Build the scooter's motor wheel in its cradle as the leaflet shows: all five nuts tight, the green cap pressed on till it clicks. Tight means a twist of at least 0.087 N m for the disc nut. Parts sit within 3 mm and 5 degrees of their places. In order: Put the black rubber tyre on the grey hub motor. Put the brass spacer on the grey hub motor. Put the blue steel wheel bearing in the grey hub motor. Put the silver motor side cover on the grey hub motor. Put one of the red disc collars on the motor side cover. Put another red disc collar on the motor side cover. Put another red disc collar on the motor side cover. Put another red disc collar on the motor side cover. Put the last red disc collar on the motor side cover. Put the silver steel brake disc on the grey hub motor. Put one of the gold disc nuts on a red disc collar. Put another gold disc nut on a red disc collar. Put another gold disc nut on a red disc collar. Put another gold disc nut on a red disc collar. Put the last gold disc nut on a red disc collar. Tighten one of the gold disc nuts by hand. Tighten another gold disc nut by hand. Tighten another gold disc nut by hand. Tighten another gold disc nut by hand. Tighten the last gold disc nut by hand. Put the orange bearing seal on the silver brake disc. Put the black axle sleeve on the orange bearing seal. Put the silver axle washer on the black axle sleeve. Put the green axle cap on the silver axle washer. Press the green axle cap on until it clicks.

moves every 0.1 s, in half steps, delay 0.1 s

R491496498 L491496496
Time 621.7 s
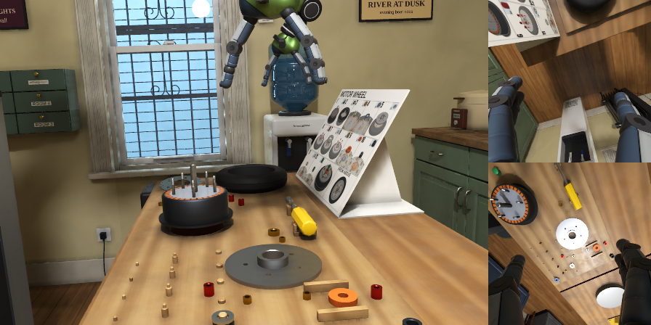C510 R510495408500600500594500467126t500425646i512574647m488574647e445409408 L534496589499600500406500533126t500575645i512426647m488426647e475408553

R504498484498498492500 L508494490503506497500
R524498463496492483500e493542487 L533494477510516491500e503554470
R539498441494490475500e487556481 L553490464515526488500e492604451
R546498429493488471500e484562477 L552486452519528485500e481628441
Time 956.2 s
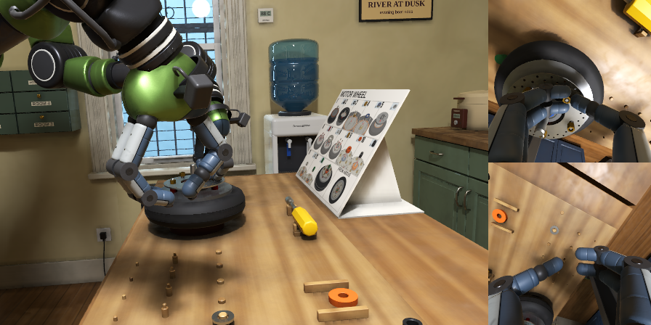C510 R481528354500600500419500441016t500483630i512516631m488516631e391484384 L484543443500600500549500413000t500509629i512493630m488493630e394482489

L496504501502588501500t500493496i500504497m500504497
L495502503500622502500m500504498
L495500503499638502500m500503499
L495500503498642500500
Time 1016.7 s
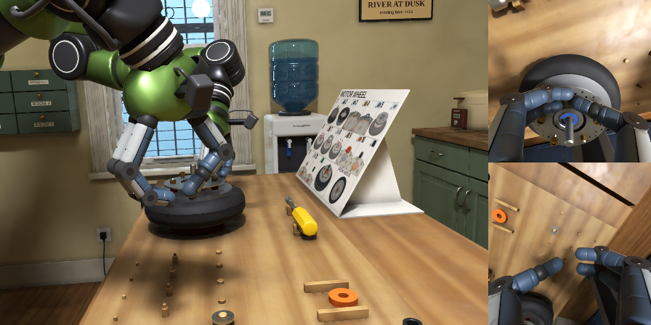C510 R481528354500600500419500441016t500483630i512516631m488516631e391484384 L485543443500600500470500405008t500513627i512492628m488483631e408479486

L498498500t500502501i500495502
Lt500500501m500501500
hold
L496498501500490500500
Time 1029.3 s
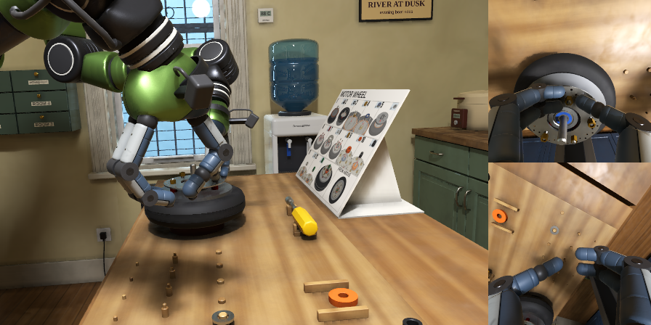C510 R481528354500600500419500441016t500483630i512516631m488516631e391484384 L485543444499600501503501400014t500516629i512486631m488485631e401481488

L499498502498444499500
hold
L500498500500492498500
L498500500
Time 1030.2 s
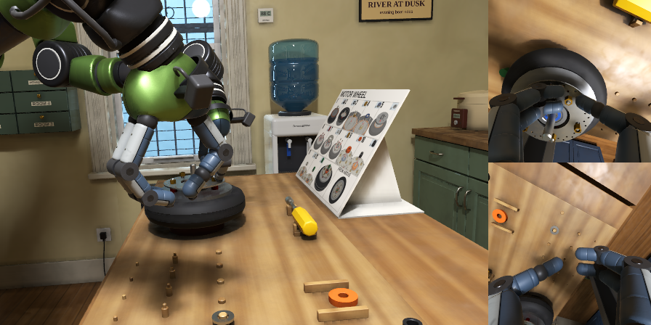C510 R481528354500600500419500441016t500483630i512516631m488516631e391484384 L485543444500600501534501406014t500516629i512486631m488485631e397482489

Lt500495500i500505500m500505500
Lt500495500i500505500m500505500
Lt500495500i500505500m500501500
Lt500499500i500503500
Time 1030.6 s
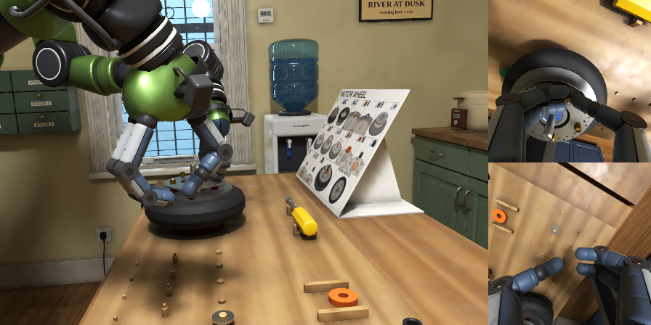C510 R481528354500600500419500441016t500483630i512516631m488516631e391484384 L485543444500600501534501406003t500510630i512492631m488489631e397482489

Lt500494495i500504497m500506496
Lt500488490i500507494m500512493
Lt500484487i500510492m500515490
Lt500489492i500507495m500514491
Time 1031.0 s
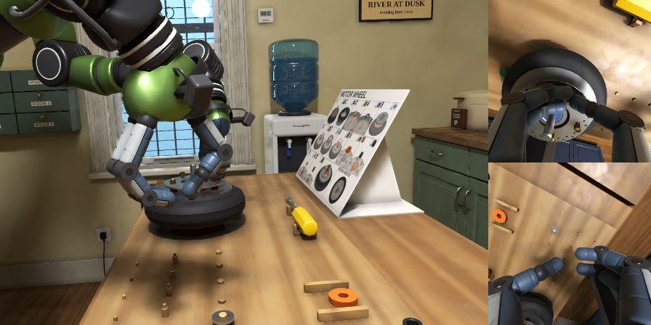C510 R481528354500600500419500441016t500483630i512516631m488516631e391484384 L485543444500600500534501406000t500507627i512497627m488489631e397482489

Lt500489493i500505498m500516491
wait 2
L499502502t500488493i500505497m500516490
L499506502
L499510502t500487492m500517489
L499512502500504500500i500506496m500518488
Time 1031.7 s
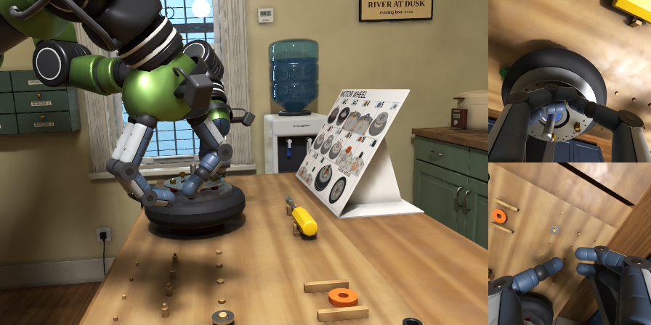C510 R481528354500600500419500441016t500483630i512516631m488516631e391484384 L485543444500600501534501406000t500507627i512500627m488489631e397482489

L498514500500524500500
L498514500500548500500
L498512500500566500500
L496512501500574500500
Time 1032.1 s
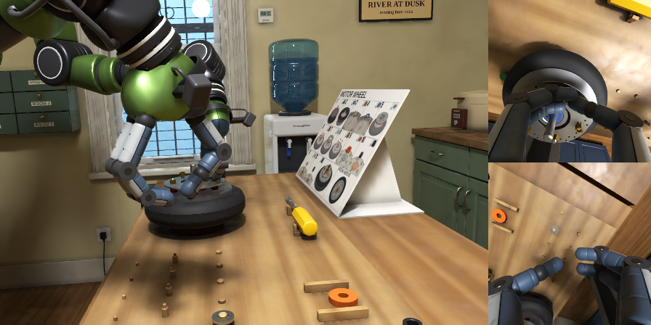C510 R481528354500600500419500441016t500483630i512516631m488516631e391484383 L485543443500600500519500402000t500506627i512500627m488488631e401481488

L496512501500578500500
L496510501500580502500
L496510501500580502500
L496510501500576502500
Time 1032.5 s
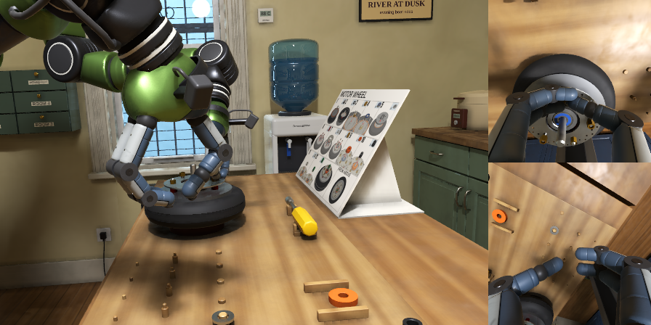C510 R481528353500600500419500441016t500483630i512516631m488516631e391484383 L485543443500600501477501403000t500506627i512500627m488487631e408479486

L494510501498556500500t500488493m500520487
hold
hold
hold
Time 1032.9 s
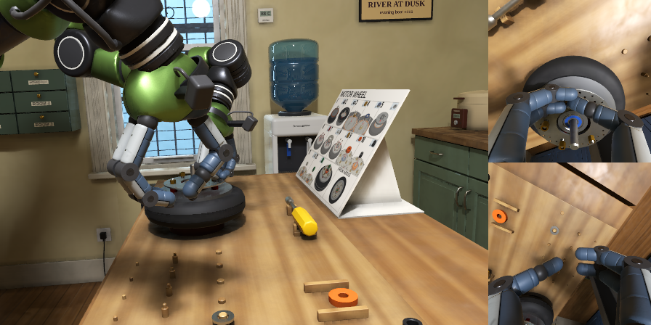C510 R481528353500600500419500441016t500483630i512516631m488516631e391484384 L485544443501600500451500413000t500506627i512500627m488489630e412477485

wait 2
L493504504t500494497i500503498m500510495
L493500504t500501500i500501500m500501500
L493498504t500502500i500499500m500499500
L493496504t500503500i500497500m500497500
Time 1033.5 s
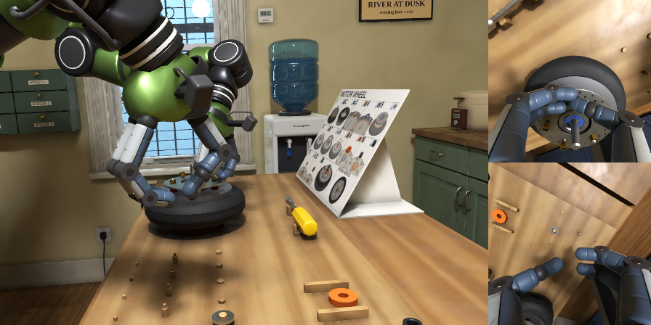C510 R481528353500600500419500441016t500483630i512516631m488516631e391484384 L485544443500600500450500414000t500508627i512500627m488488631e412477485

L493494504t500503500i500496500m500496500
Lt500506501i500490501m500494500
Lt500508502i500489502m500497500
Lt500506502i500491503m500501500
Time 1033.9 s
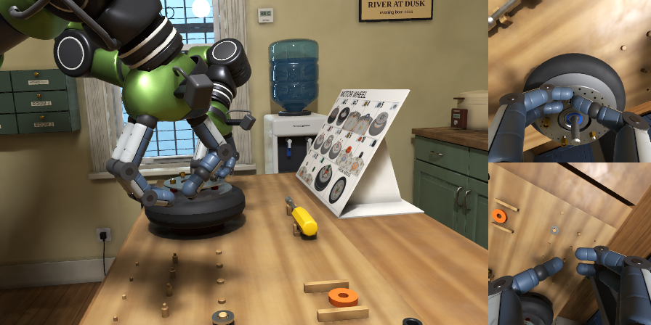C510 R481528354500600500419500441016t500483630i512516631m488516631e391484384 L484543443500600500450500414009t500514628i512491628m488483631e411477485

Lt500502501i500494502m500502500
Lt500500501
Li500498501
L498498500
hold
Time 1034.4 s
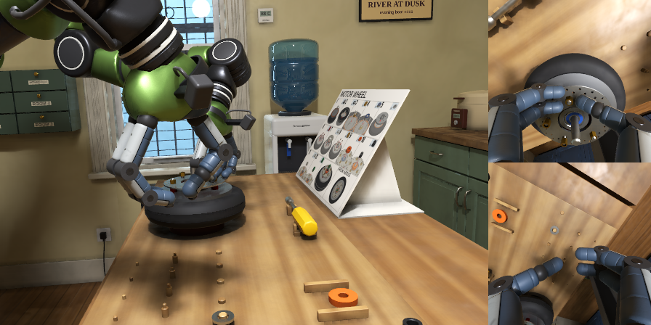C510 R481528354500600500419500441016t500483630i512516631m488516631e391484384 L484543443500600500450500414014t500516629i512485630m488485631e411477485

Lt500501500i500499500m500499500
hold
L498496500
L498480500500502500500
L498464500500508500500
L497460503500520500500
L497468503500534500500
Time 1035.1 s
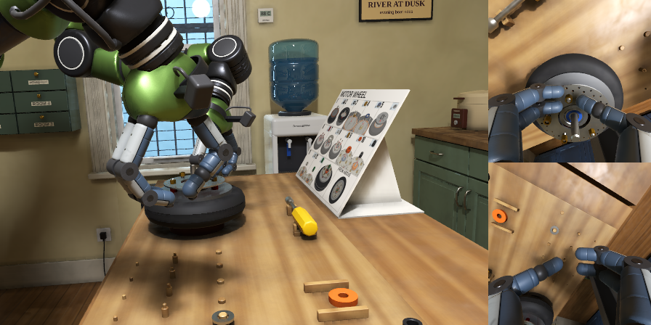C510 R481528354500600500419500441016t500483630i512516631m488516631e391484384 L485540443500600500448500415015t500517629i512484630m488484631e412477485

L495476503500544500500
L495480503500548500500
L493482504500548494500
L491484504499546488500
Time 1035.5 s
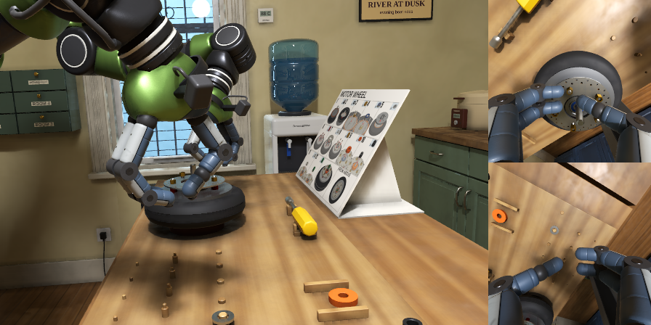C510 R481528354500600500419500441016t500483630i512516631m488516631e391484384 L484536443501600500429500429015t500517629i512484630m488484631e414476483

L489486507497542478500
L487486507493538473500
L485488508494536468500
L485488508494538467500
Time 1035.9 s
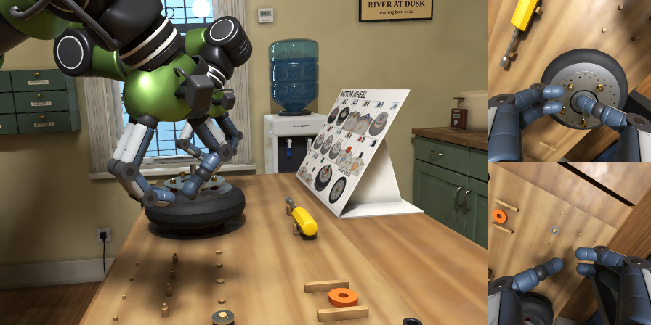C510 R481528353500600500419500441016t500483630i512516631m488516631e391484384 L483534444512599496415508448015t500517629i512484630m488484631e408478485

L485490508496538468500
L486492510498540469500
L486492510501540471500
L484492510503542472500
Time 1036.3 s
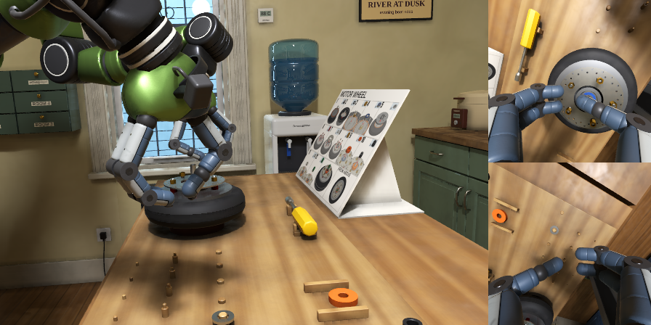C510 R481528354500600500419500441016t500483630i512516631m488516631e391484384 L481532445528595490409523467016t500517629i512484630m488484631e400481487

L482492511506542474500
L482494511508544475500
L480496511511544477500
L482496511513544478500
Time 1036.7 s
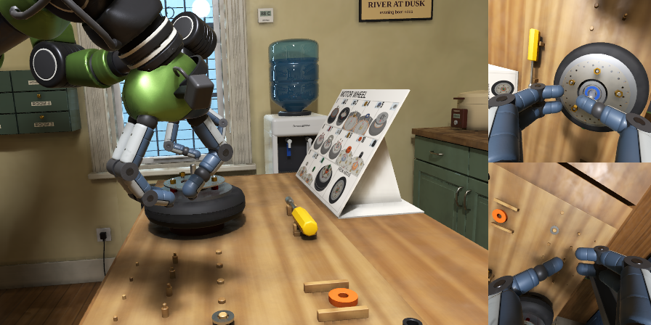C510 R481528354500600500419500441016t500483630i512516631m488516631e391484384 L479531446539591484408538490016t500517629i512484630m488484631e393483489

L480496511514544482500
L482498511516544483500
L482498511517544485500
L483500513517544485500
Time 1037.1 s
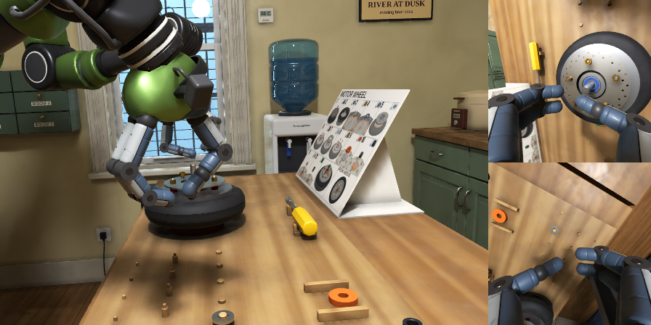C510 R481528354500600500419500441016t500483630i512516631m488516631e391484384 L477530448544588481413547516016t500517629i512484630m488484631e389483491

L481500513517546487500
L481500513520546489500
L482500511521546493500
L482502511523544494500
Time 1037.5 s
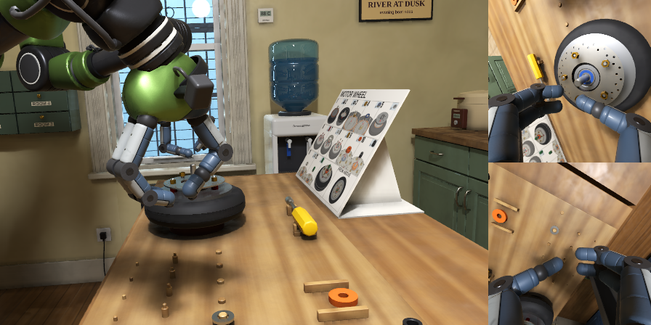C510 R481528354500600500419500441016t500483630i512516631m488516631e391484384 L474531450545587478424550542016t500517629i512484630m488484631e385484492

L484504510522544497500
L484504510522544497500
L484504510522544498500
L485504512523544500500
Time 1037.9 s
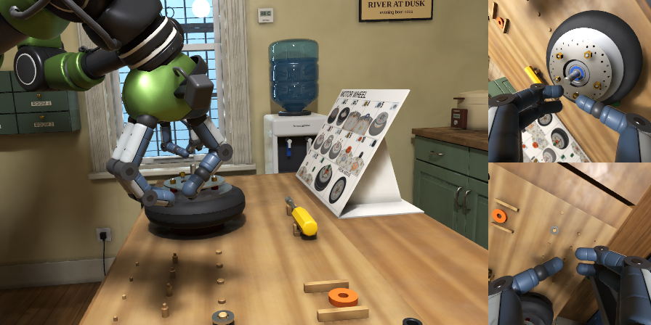C510 R481528354500600500419500441016t500483630i512516631m488516631e391484383 L472531451541588478439545566016t500517629i512484630m488484631e384484493

L484506510524544504500
L486506510524544506500
L486506510525544508500
L487508507523544511500
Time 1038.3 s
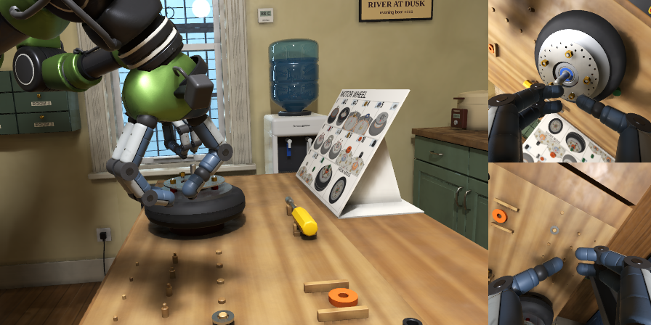C510 R481528354500600500419500441016t500483630i512516631m488516631e391484383 L469532453534592480457534584016t500517629i512484630m488484631e384484492

L487508507524542513500
L489508507522542515500
L491508506523542517500
L491510506523540519500
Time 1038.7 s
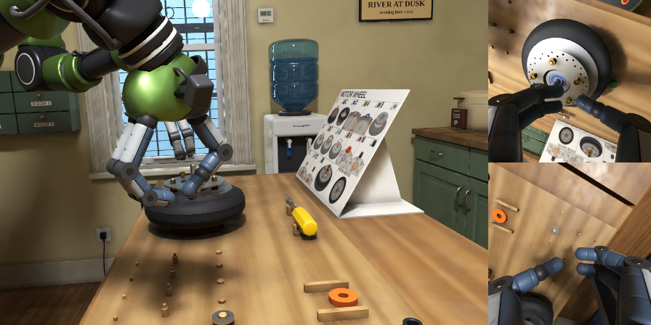C510 R481528354500600500419500441016t500483630i512516631m488516631e391484383 L468534454523596486478519595016t500517629i512484630m488484631e386484490

L493510504522540521500
L495510503522538521500
L497512503520538522500
L499512502518536520500
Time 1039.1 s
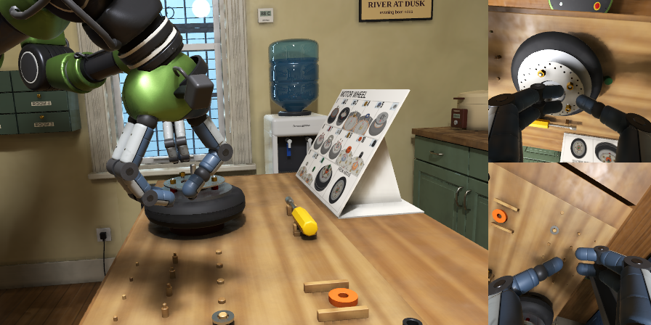C510 R481528354500600500419500441016t500483630i512516631m488516631e391484384 L466536455509599494498506600016t500517629i512484630m488484631e390483487

L498508500512526515500
L498504500506516509500
hold
L497500503
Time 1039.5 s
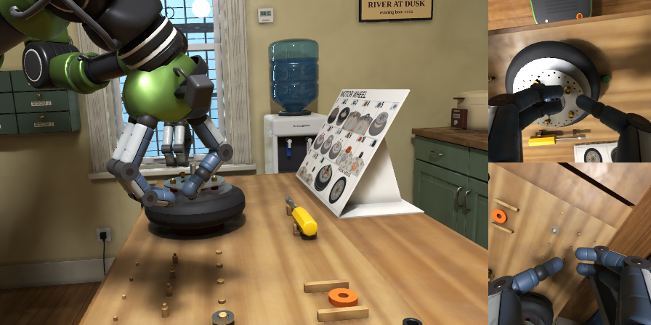C510 R481528353500600500419500441016t500483630i512516631m488516631e391484384 L466537455500600500512500599016t500517629i512484630m488484631e393482486

hold
hold
L499510502t500499500i500501500m500501500
L499518502498498500500t500497498i500502499m500503499
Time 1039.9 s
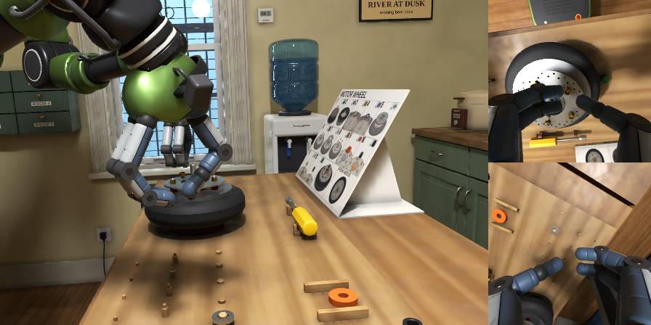C510 R481528354500600500419500441016t500483630i512516631m488516631e391484384 L466538455500600501513499599015t500517629i512484630m488484631e392482486

L499524502t500499500i500501500m500501500
L499522502t500497498i500502499m500503499
L498520500t500499500i500501500m500501500
L496516501t500500501i500500501
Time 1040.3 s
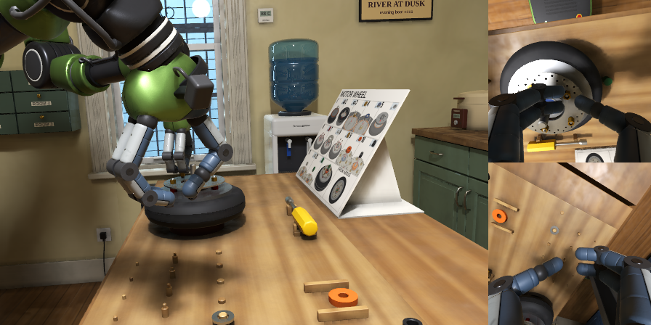C510 R481528354500600500419500441016t500483630i512516631m488516631e391484384 L466542455500600500512500599010t500514628i512486630m488487630e393482486

L496510501m500499501
Lt500501501
L499502502
hold
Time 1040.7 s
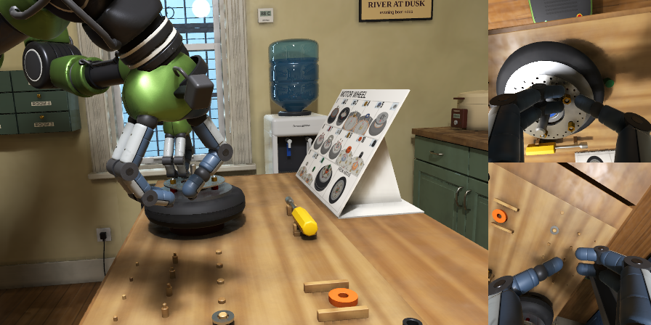C510 R481528354500600500419500441016t500483630i512516631m488516631e391484384 L466543455500600500512500599012t500515629i512486631m488486631e393482486

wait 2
L498500500t500495500i500505500m500505500
L498502500
Lt500495500i500505500m500505500
L498502500t500495500i500506500m500505500
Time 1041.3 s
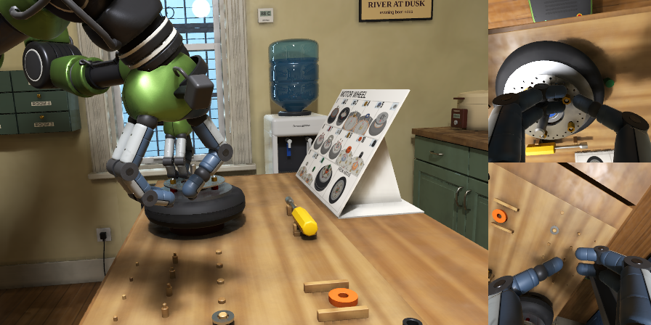C510 R481528354500600500419500441016t500483630i512516631m488516631e391484384 L466543455500600500512500599004t500511629i512489631m488490631e393482486

L498504500t500500501m500505499
L498504500500508498500t500499499i500501499m500501499
L500506500500546498500t500497497i500502497m500502498
L500504500500590500500t500494496i500504496m500503497
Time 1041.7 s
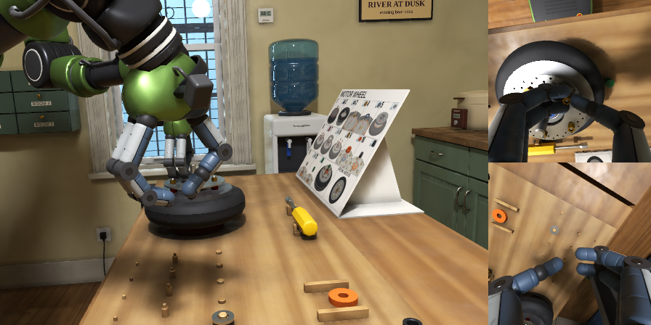C510 R481528354500600500419500441016t500483630i512516631m488516631e391484384 L466543455500600500514500599000t500509629i512492631m488493630e392483486

L501504498500626500500t500494496i500505497m500504497
L501502498500644500500
L499500496500650498500t500495498m500503499
L499500496500650498500
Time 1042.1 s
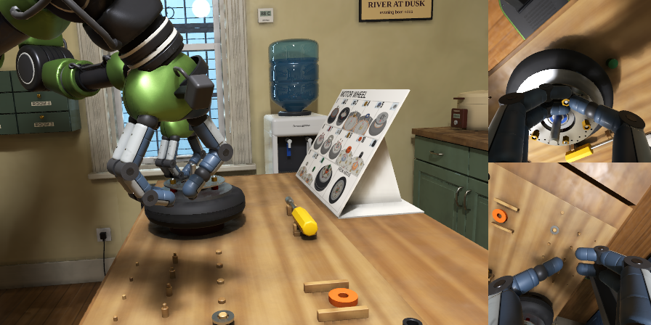C510 R481528354500600500419500441016t500483630i512516631m488516631e391484384 L467544455498600499572502569000t500508627i512494629m488495629e382484493

L497500497499646496500
L497500497499638496500
L497500497499604494500
L498500499
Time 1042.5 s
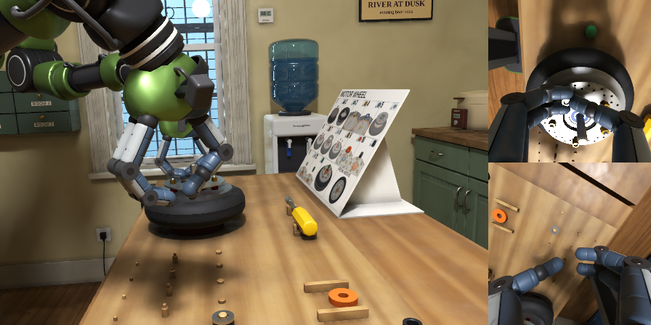C510 R481528354500600500419500441016t500483630i512516631m488516631e391484384 L467544454498600500600502496000t500507627i512495629m488495629e375484497

L496500501499526496500
hold
hold
hold
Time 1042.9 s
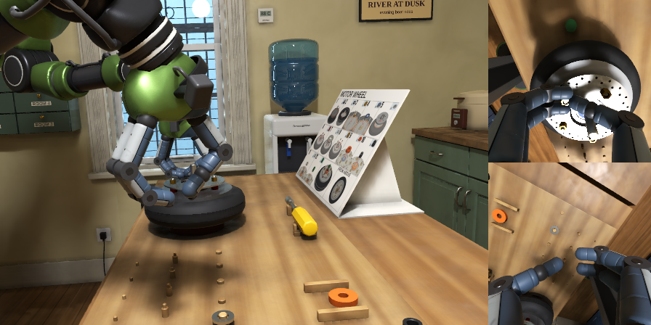C510 R481528354500600500419500441016t500483630i512516631m488516631e391484384 L467544454500600500598500478000t500507627i512495629m488495629e374484498

hold
L494496501
L494492501500494500500t500499500i500499500m500499500
L495492503500458500500t500504501i500494501m500495501
L495494503500416500500t500506502i500493502m500493502
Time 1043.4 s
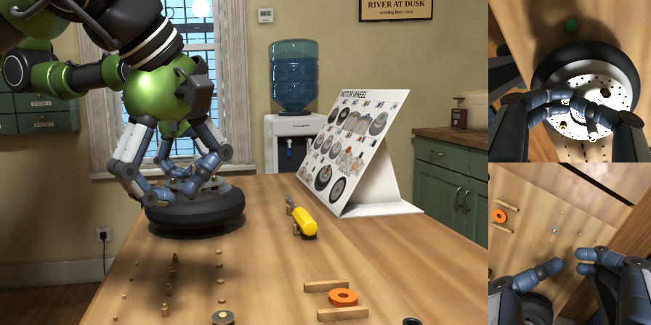C510 R481528354500600500419500441016t500483630i512516631m488516631e391484384 L467543454499600500599500483000t500509628i512494629m488493630e374484498

L495496503500382500500t500505501i500493502m500493501
L499498502501362498500t500504501
L501498504501354498500t500502500m500499500
L501498504501352498500
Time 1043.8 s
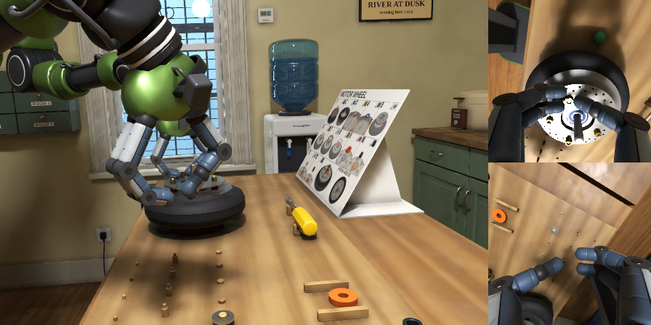C510 R481528354500600500419500441016t500483630i512516631m488516631e391484384 L466543454499600499586501551010t500514629i512487631m488487631e380484494

L499498504502350500500
L497498503502354501500
L497496503502388501500t500499500
L497496503502434501500
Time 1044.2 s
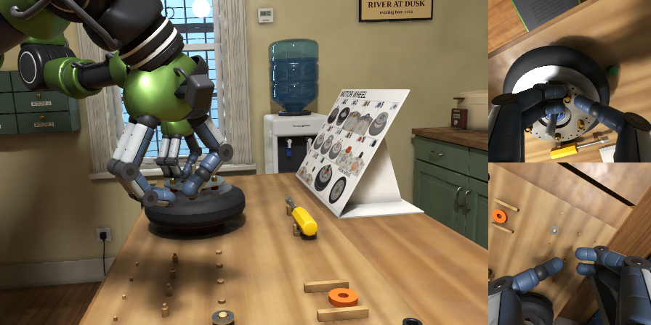C510 R481528354500600500419500441016t500483630i512516631m488516631e391484384 L467543455501600499524501597010t500514629i512487631m488488631e391483487

L497498503
hold
hold
hold
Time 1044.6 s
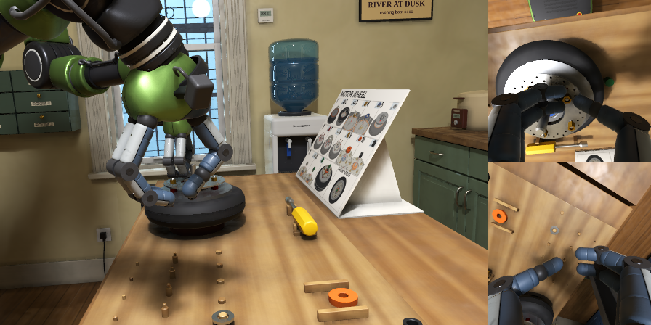C510 R481528354500600500419500441016t500483630i512516631m488516631e391484384 L466543455500600500512500599009t500513629i512487631m488488631e393482486

Lt500495500i500505500m500505500
L498502500
Lt500495500i500505500m500505500
L496504501t500501500i500506500m500505500
L496504501t500499499i500501499m500501499
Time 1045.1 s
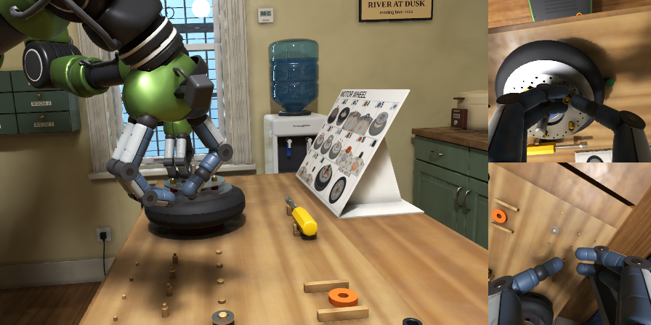C510 R481528354500600500419500441016t500483630i512516631m488516631e391484384 L466543455500600500512500599001t500509630i512491631m488492631e393482486

L496504501500508500500t500496497i500503497m500502497
L498504500500546500500t500493496i500504497m500504497
L500504500500590500500t500493496i500504497
L500502498500626500500
